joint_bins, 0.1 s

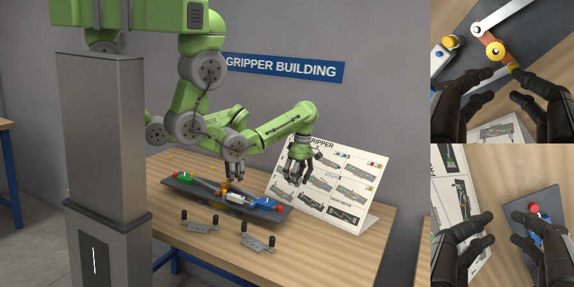R joints 30 -17 68 61 122 146 -68, 428 -399 1009, 0 1 -100, -94 34 0, 23, tips 19 -19 147, 18 19 147, -18 19 147, -18 -19 146. L joints -48 8 36 63 128 137 42, 397 -149 963, 0 0 -100, 69 72 0, 23, tips 19 19 146, 18 -20 147, -18 -19 146, -18 19 146. Torso joints 836. Base. Camera -730 -773 1534, 80 51 -32, 55 -83 4

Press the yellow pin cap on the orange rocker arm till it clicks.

128 128 128 128 128 128 128 47 128 128 128 128 128 128 128 128 128 128 128 128 128 129 125 128 130 125 130 46 128 128 128 128 128 128 128 128 128 128 128 128 128 128 128 128
